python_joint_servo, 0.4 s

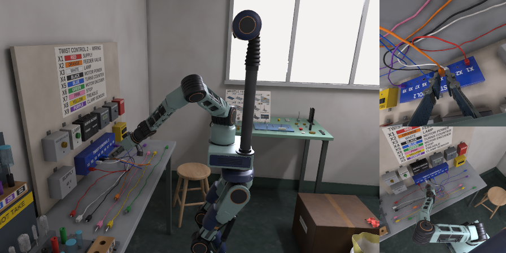R joints -70 57 -58 123 -16 -16 75, 603 94 131, 74 -20 -64, 27 96 0, 15. Torso joints 382. Base. Camera 44 1430 744, 11 -95 -30, -99 -12 2
arm.servo_j([-1.221, 0.988, -1.008, 2.146, -0.284, -0.278, 1.312])
arm.gripper.move(0.015)
torso.move(0.382)
base.move(0.000, 0.000, 0.000)

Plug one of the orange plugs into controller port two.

arm.servo_j([-1.100, 1.077, -0.925, 2.046, -0.314, -0.456, 1.229])
arm.gripper.move(0.000)
